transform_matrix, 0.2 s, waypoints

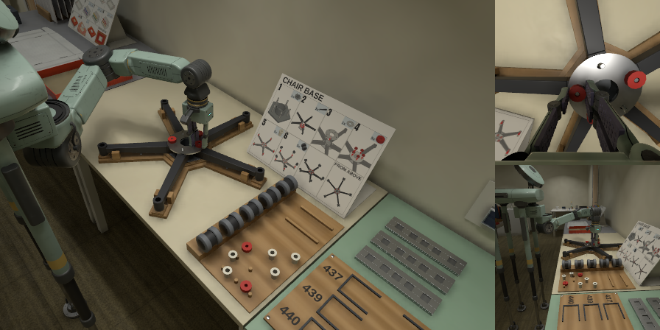R 631 -106 80, 0 0 -100, -34 94 0, 27. Base. Camera 40 -884 828, 55 51 -66, 71 -70 6
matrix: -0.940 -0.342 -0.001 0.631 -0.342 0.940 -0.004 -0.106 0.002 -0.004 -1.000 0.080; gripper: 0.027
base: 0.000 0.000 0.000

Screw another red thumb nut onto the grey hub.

matrix: -0.983 0.182 0.005 0.630 0.182 0.983 0.000 -0.106 -0.005 0.001 -1.000 0.081; gripper: 0.016
